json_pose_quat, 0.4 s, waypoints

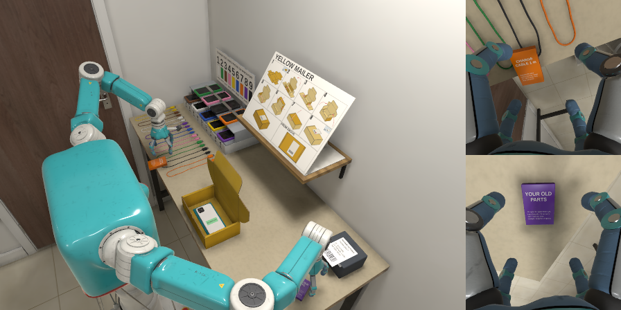R 493 -455 956, 1 1 -100, -39 -92 -1, 105, tips 0 -59 123, 59 0 123, 0 59 123, -59 0 123. L 332 367 979, -1 -2 -100, 36 -93 1, 89, tips 0 52 123, 51 0 123, 0 -51 124, -51 0 123. Base. Camera 35 -767 1900, 39 65 -65, 86 -52 0
{"right": {"position": [0.493, -0.455, 0.956], "rotation": [0.005, -0.980, 0.200, -0.004], "gripper": 0.105, "thumb": [0.000, -0.059, 0.123], "index": [0.059, 0.000, 0.123], "middle": [0.000, 0.059, 0.123], "ring": [-0.059, 0.000, 0.123]}, "left": {"position": [0.332, 0.367, 0.979], "rotation": [0.008, 0.983, 0.182, -0.008], "gripper": 0.089, "thumb": [0.000, 0.052, 0.123], "index": [0.051, 0.000, 0.123], "middle": [0.000, -0.051, 0.124], "ring": [-0.051, 0.000, 0.123]}, "base": [0.000, 0.000, 0.000]}

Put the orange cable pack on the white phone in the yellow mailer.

{"right": {"index": [0.060, 0.000, 0.123], "ring": [-0.060, 0.000, 0.123]}, "left": {"position": [0.316, 0.395, 0.952], "rotation": [0.018, 0.970, 0.241, 0.034], "gripper": 0.108, "thumb": [0.000, 0.060, 0.123], "index": [0.060, 0.000, 0.123], "middle": [0.000, -0.060, 0.124], "ring": [-0.061, 0.000, 0.123]}}
